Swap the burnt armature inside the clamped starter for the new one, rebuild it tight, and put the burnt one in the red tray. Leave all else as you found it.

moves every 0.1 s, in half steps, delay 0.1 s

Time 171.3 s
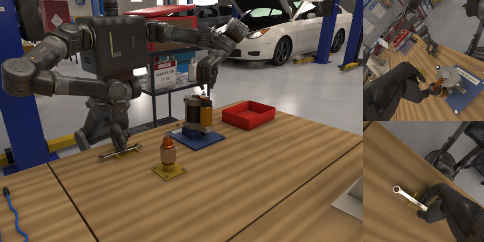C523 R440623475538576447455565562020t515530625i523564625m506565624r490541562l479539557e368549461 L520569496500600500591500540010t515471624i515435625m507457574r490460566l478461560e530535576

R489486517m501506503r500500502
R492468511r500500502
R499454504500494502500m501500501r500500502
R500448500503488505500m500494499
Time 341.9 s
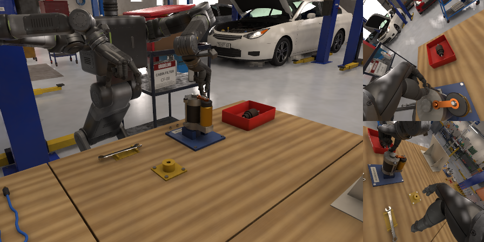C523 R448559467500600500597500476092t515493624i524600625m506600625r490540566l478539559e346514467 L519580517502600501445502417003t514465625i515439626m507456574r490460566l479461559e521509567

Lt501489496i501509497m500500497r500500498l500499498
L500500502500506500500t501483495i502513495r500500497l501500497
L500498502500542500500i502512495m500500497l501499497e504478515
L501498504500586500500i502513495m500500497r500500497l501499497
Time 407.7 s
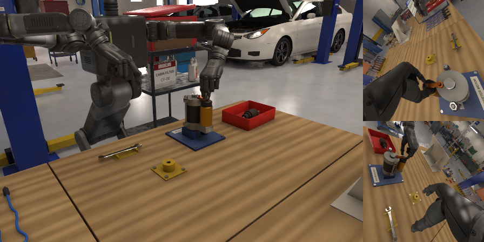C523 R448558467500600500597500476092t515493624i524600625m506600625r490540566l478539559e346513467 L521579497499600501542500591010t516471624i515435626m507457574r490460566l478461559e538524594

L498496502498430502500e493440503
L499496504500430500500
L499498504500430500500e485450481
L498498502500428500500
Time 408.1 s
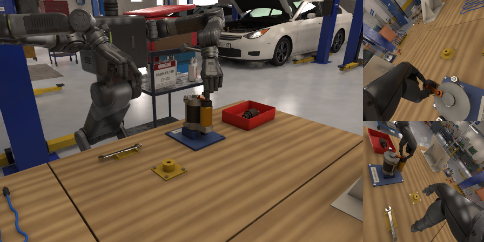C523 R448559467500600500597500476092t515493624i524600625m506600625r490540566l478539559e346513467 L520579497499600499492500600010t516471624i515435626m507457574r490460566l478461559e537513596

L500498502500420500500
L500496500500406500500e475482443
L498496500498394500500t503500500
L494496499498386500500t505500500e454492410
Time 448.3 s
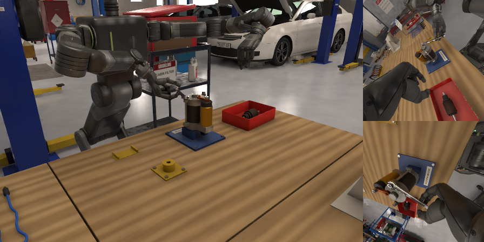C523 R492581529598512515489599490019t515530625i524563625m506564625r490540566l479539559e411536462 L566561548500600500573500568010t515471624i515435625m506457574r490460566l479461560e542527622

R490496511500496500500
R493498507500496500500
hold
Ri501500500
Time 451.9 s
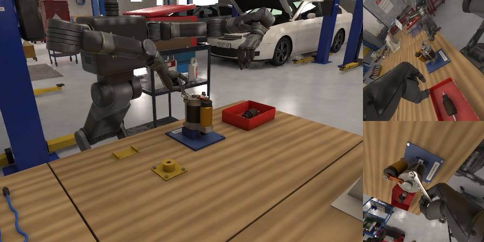C523 R503573525590519539482598493000t516546621i523556624m506554623r490543556l478542551e408519461 L566562548500600500573500568010t515471624i515435625m506457574r490460566l479461560e542527622

R496500501m500496499
R498500500t501507498
Rt500504499i499497499m500498500r499501499l500501499
Rt499496501i500501500m500502501l500501498
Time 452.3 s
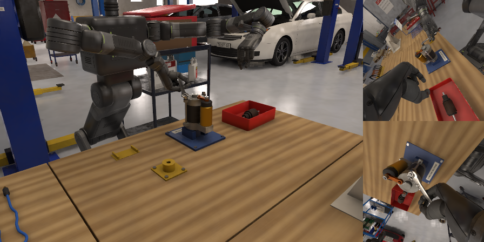C523 R503573525590519539482598493000t516546621i524555624m506553623r490543556l478542551e408519461 L566561548500600500573500569010t515471624i515435625m506457574r490460566l479461560e542527622

Rt499496502m500501501r500500501l501500501
Rr500499503l501498503
Rt500501500i500498500m500499500r500498504l501498504
Rt501508497i499495499m500496498 Lt501501500i500498500
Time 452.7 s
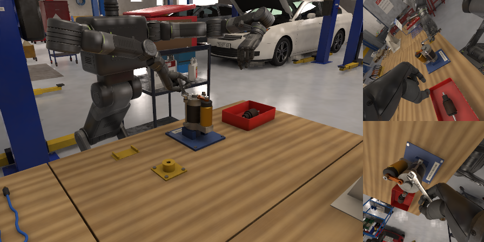C523 R503573525590519539482598493000t515542623i524556624m506554624r490543557l478542551e408519461 L566561548500600500573500568010t515471624i515435625m506457574r490460566l479461560e542527622

Rt502512495i498493498m500494497r500501500l501500500 Lt500508502i499489502
Rr500501498l500501498 Lt500522503i499475502
Rt501510496i499494498 Lt500532501i500466499
Rr500501498 Lt501532497i501471496
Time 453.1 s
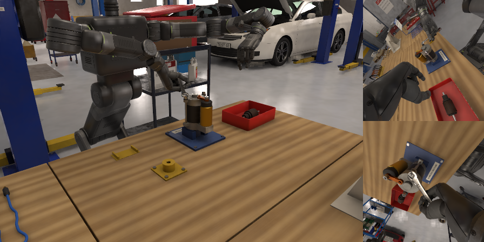C523 R503573525590519539482598493000t516546622i523554624m506552624r490542558l479541553e408519461 L566561548500600500573500568025t515480626i514423628m506457574r490460566l479461560e542527622

Rl500500499 Lt500521496
Rt501510496m500495498
Rr500500499
Rt501509496i499495498m499496498
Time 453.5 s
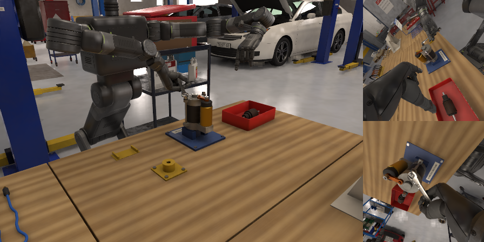C523 R503573525590519539482598493000t516546622i523554624m506552624r490543556l478541551e408519461 L566561548500600500573500568069t515511623i515397625m506457574r490460566l479461560e542527622

Rt500506497i499496499m499497499r500501499l500501499
Rt500497501i500501501m499501501r500501498
Rm500502501r500500501l501500501
Rr500498503l501499502 Lt500497501i499503501
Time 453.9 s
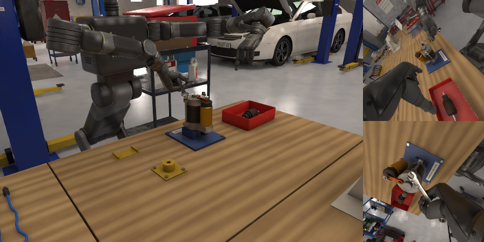C523 R503573525590519539482598493000t516545622i523554625m506552624r490544555l478542550e408519461 L566561548500600500573500568070t515512623i515397625m506457574r490460566l479461560e542527622

Rt500502499i500498499m500499499r500498504l501498503 Lt500492502i499508501
Rt500508497i499495498m500496498 Lt500489501i500512500
Rt501513495i498492497m500493497r499500500l501500500 Lt500488501i500510498
Rt501510496i499494498m500495498r500501498l500501498 Lt500491498i500509491
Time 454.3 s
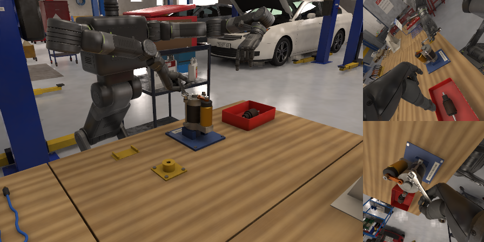C523 R503573525590519539482598493000t516545622i524554625m506553624r490542559l478540553e408519461 L566561548500600500573500568058t515505625i515406626m506457574r490460566l479461560e542527622

Rt500501500i500499499m501500500 Lt500491493i501511484
Rt499497501i500501500m500501501 Lt500489486i501511485
Rr500500501l501500501 Lt501489484i502510491
Ri500499500r500499502l501499502 Lt501490488i501510497
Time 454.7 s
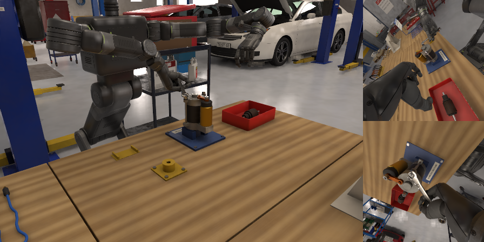C523 R503573525590519539482598493000t516545623i524555625m506553624r490543557l478541551e408519461 L566561548500600500573500568037t515491618i516421611m506457574r490460566l479461560e542527622

Ri500498500r500499503l501499503 Lt501488494i500506499
Rt500505499i499496499m500498499 Lt501490498i500505500
Rt501511496i499494498m500495497r499500500 Lt500497500i500503500
Ri499494498m500495497r500501498l500501498
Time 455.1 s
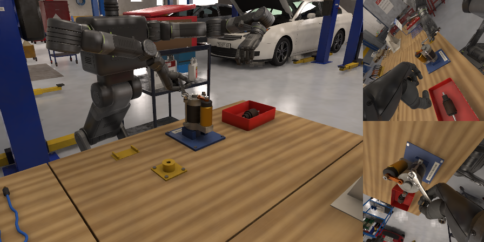C523 R503573525590519539482598493000t515544623i524554625m506553625r490542560l479540554e408519461 L566561548500600500573500568018t517477606i517430608m506457574r490460566l479461560e542527622

Rt500502499i500498499m500498499 Lt500501500
Rt500498501i499499500m500500501r500501498 Lt501497500i500501500
Rr500499500l500500501 Lt501497500
Rr500499501 Lt500499499i500503499m500500499l500499499
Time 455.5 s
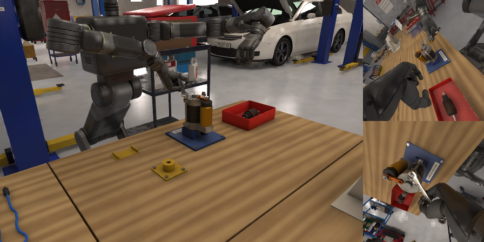C523 R503573525590519539482598493000t516545623i524554625m506552625r490543558l478541552e408519461 L566561548500600500573500568017t517476607i517432608m506457574r490460566l479461560e542527622

Rt500501499i500498499m500499499r500499502l500499502 Lt500500499i500501500m501500500l500499500
Rt500502499 Lt500499499i500502499
Rr500500501 Lt500499500i500499500m500500501
hold
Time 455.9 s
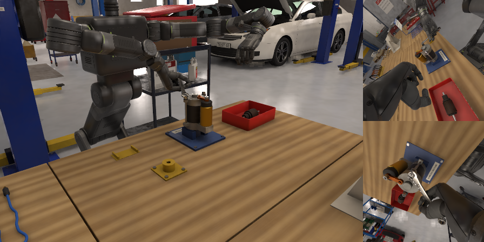C523 R503573525590519539482598493000t516544623i524554625m506552625r490542559l478540554e408519461 L566561548500600500573500568014t517474606i517434608m507457574r490460566l479461559e542527622

Rr500500501
hold
hold
L490496496500502500500
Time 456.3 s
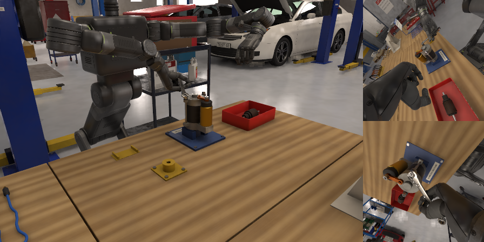C523 R503573525590519539482598493000t516544623i524554625m506552625r490542560l478540554e408519461 L566561548500600500573500568014t517474606i517433607m506457575r490460566l479461559e542527622

L474494484502506502500
L452494470503510505500
L432494455505514505500
L419494447505516507500
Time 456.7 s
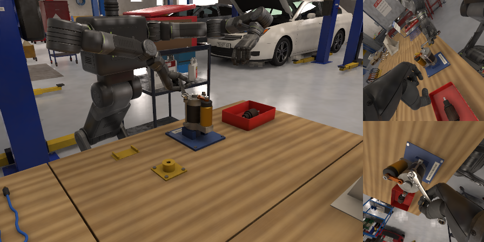C523 R503573526590519539482598493000t516544623i524554625m506552625r490542560l478540554e408519461 L560561544498600502576500565014t517474606i517433607m506457575r490460566l479461559e542527620

L414494442505518507500e499496453
L412496443507518507500
L410494441507518507500
L410494441507518507500
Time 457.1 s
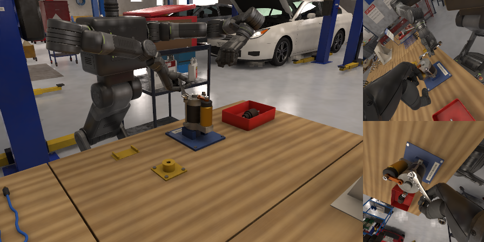C523 R503573525590519539482598493000t516544623i524554625m506552625r490542560l478540554e408519461 L544560533494600506583501556014t517474606i517433607m506457575r490460566l479461560e542527611

L410494441507520507500
L410496441507520507500e483492430
L410496441507518505500e478494424
L412494442507518505500e472496421
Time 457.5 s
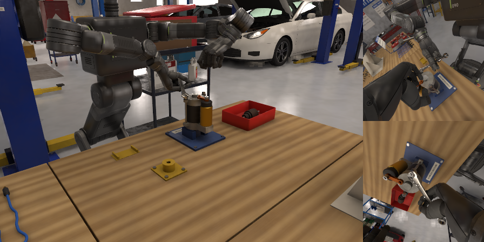C523 R503573525590519539482598493000t516544623i524554625m506552625r490542560l478540554e408519461 L523560520490599513591503542014t517474606i517433607m506457575r490460566l479461560e539527596

L410496443507518505500e467502416
L417502448505518505500e466502424
L431514461505514505500e470504445
L451528478504510503500e479514464
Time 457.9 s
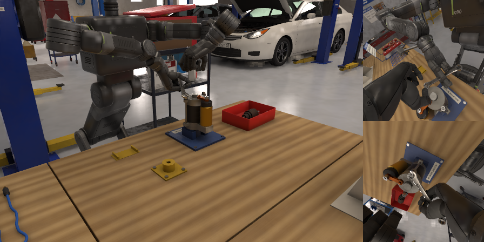C523 R502573525590519539482598493000t516544623i524554625m506552625r490542560l478540554e408519461 L505560509489597520595505530014t517474606i517433607m506457575r490460566l479461560e532526580

L467540493
L479544505500502500500
L490548513
L494542511
